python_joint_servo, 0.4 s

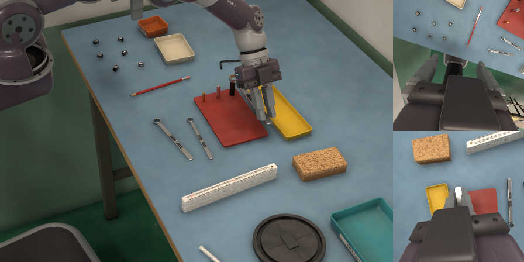R joints 3 73 25 35 -38 55 122, 574 -329 74, -5 -49 -87, -98 17 -4, 17. L joints -24 30 11 107 0 31 24, 412 35 237, 0 0 -100, 0 -100 0, 94. Torso joints 820. Camera -221 -1220 1069, 42 62 -66, 83 -55 1
right.servo_j([0.056, 1.277, 0.443, 0.610, -0.656, 0.953, 2.127])
right.gripper.move(0.017)
left.servo_j([-0.413, 0.529, 0.200, 1.867, -0.002, 0.545, 0.414])
left.gripper.move(0.094)
torso.move(0.820)

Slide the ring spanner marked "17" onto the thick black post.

right.servo_j([0.055, 1.287, 0.431, 0.624, -0.657, 0.943, 2.135])
right.gripper.move(0.000)
left.servo_j([-0.412, 0.531, 0.201, 1.867, -0.002, 0.543, 0.414])
torso.move(0.821)
